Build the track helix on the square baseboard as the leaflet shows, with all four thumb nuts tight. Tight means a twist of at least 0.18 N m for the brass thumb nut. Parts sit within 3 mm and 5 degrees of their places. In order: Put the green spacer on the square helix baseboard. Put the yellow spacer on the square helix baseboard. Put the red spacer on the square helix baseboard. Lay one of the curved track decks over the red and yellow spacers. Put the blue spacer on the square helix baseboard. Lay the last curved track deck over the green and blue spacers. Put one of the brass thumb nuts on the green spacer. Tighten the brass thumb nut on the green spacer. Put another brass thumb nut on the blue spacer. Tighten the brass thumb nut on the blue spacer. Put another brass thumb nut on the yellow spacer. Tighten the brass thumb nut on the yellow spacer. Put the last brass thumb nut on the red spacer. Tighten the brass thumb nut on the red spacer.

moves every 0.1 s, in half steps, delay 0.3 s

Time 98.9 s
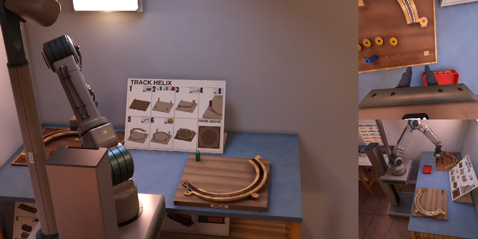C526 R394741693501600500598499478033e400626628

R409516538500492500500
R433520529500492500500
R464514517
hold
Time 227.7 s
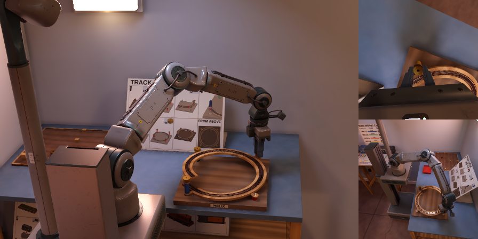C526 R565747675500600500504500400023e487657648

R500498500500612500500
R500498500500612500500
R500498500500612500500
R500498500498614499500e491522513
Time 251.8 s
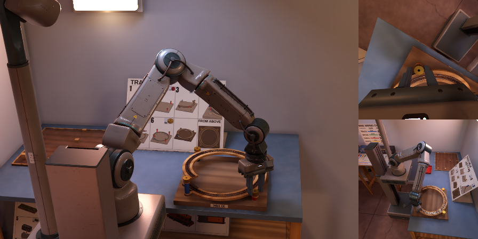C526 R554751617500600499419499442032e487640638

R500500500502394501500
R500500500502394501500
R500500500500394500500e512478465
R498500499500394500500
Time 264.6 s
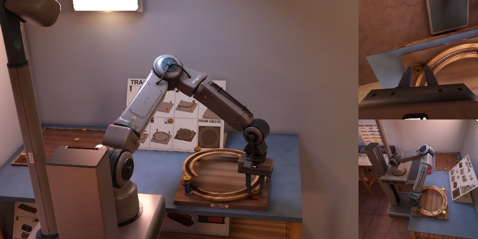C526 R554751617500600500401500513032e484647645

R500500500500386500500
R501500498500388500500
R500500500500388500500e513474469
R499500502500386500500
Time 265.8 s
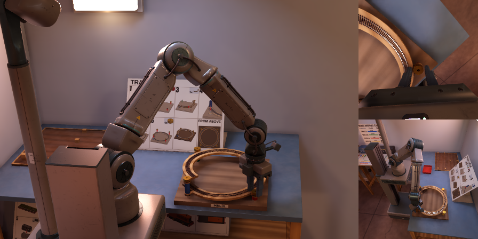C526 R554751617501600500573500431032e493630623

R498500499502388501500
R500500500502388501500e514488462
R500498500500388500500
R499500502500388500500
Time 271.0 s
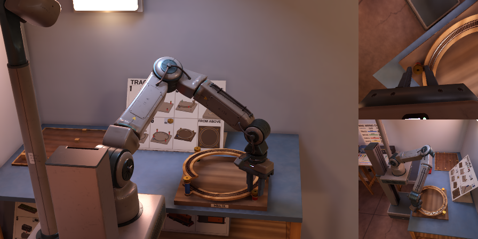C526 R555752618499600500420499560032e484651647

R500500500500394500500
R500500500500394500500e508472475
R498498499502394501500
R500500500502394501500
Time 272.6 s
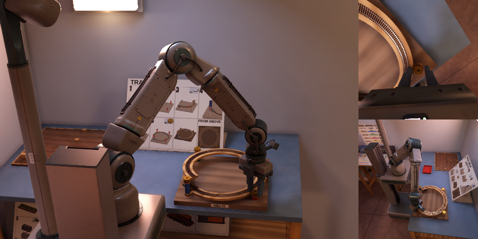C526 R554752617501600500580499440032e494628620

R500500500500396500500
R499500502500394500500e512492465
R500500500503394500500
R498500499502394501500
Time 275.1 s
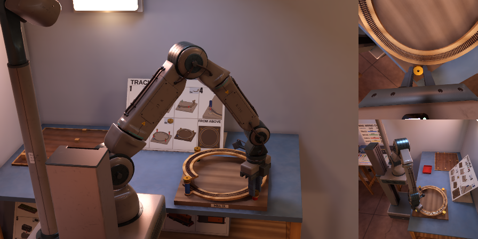C526 R554752618500600501583500556023e500625606

R498500499499606502500
R498500499497606500500
R498500499497606500500
R498500499499604502500
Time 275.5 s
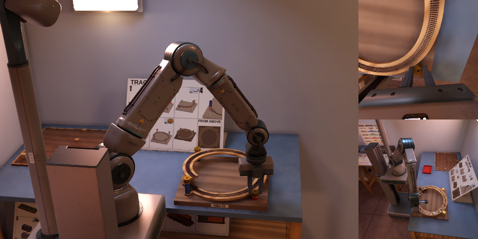C526 R555752618501600501598500481023e497626614

R498500499500604500500
R498500499500606500500e482522545
R498500499499606502500
R498500499499606502500
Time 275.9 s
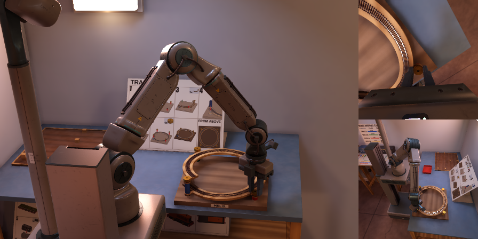C526 R555752617501600500556500417023e493629622

R497500500499606502500
R497500500498606499500
R499500502498606499500
R499500502499606502500e487532539
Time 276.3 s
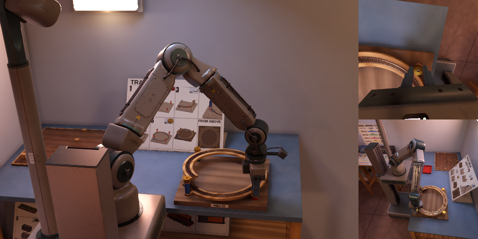C526 R555752617500600500481500402023e490635631

R499500502499606502500
R499500502500606500500
R500500503500606500500
R500500503500606500500e489534531
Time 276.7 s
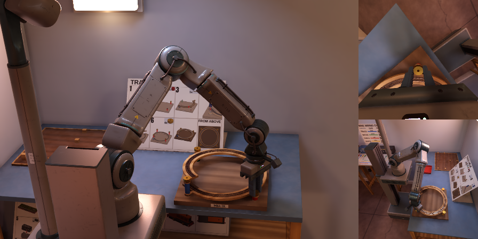C526 R555752617500600500417500445023e487641638

R500500503500606500500
R502500501498606499500
R502498501498598499500
R502498501500564500500
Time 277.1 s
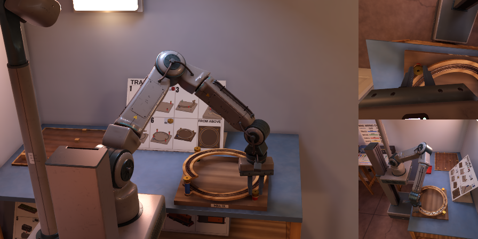C526 R554752617499600500402499520023e485647644

R500500500500526500500
hold
R498500499500502500493
R498500499500502500515
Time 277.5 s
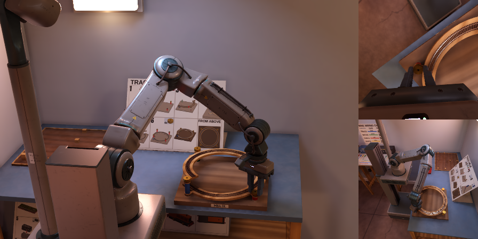C526 R555752618499600500427500569025e484650647

R498500499500502500511
hold
hold
hold
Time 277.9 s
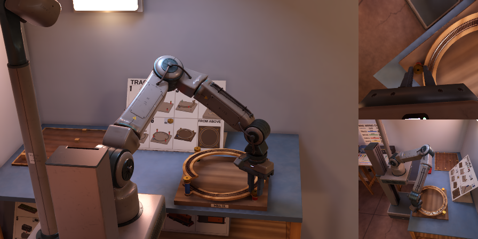C526 R555752617500600500428500570039e484650647

hold
R499476502e490494502
R499450502
R496428499
R490416494
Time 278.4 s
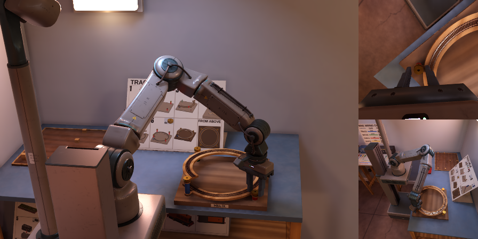C526 R555751617499600500429500570036e483650647

R479412490
R468418488e455452488
R462436486e457462492
R464458487
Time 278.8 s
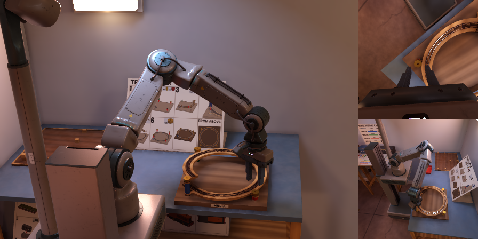C526 R553735617500600500429500570036e476640644

R475480492
R491494498
hold
hold
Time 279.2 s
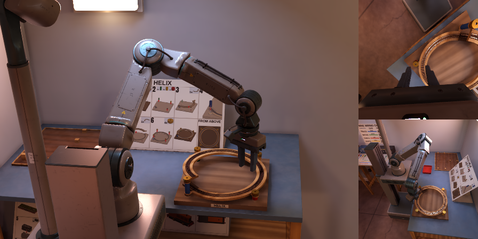C526 R546723614500600500429500570036e468633642

hold
hold
hold
hold
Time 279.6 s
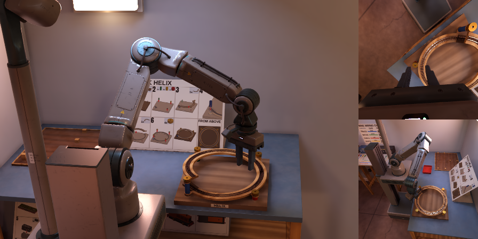C526 R545723614500600500429500570036e468633642

hold
hold
hold
hold
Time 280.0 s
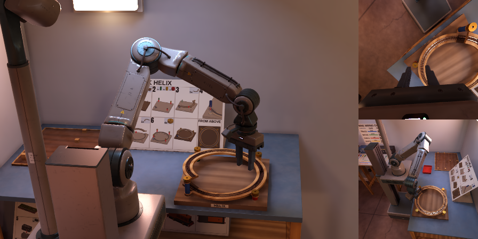C526 R545723614500600500429500570036e468633642

hold
hold
hold
hold
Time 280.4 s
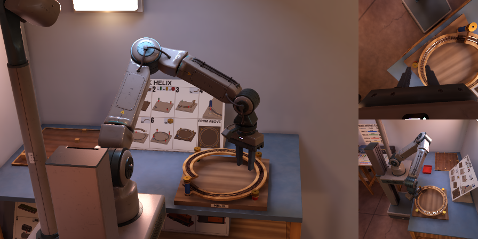C526 R545723614500600500429500570036e468633642

done
